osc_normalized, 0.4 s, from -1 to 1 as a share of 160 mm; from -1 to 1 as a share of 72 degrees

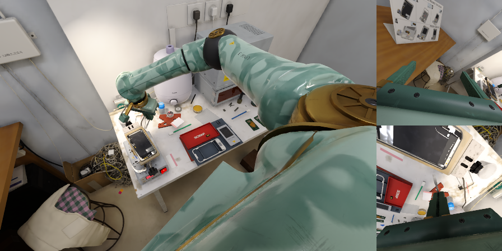R 543 -274 141, 10 -23 -97, 89 46 -2, 3. L 239 457 247, 91 -6 -41, 10 -93 36, 110. Base. Head -46 51. Camera 106 -54 657, 43 -45 -78, -72 -69 0

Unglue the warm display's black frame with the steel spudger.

[-0.184, -0.016, -0.006, 0.044, 0.054, 0.564, 1.00, 0.000, 0.000, 0.000, 0.000, 0.000, 0.000, -1.00, 0.000, 0.000, 0.000, 0.000, 0.000]
